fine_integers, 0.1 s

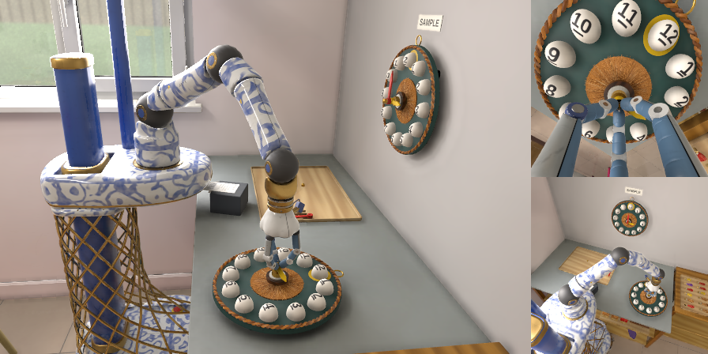R 395 -445 93, 1 0 -100, 32 -95 0, 5, tips 0 -11 144, 9 5 145, -10 5 145. Base. Camera 258 -1267 660, 11 92 -38, 99 -11 3
39481,-44474,9347,30954,5138,104,528,0,-1054,14419,927,497,14503,-976,476,14478,0,0,0

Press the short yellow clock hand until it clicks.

39392,-44367,9920,30912,5548,-27,3048,0,-2454,14719,2127,1196,14703,-2076,1176,14678,-2,12,4
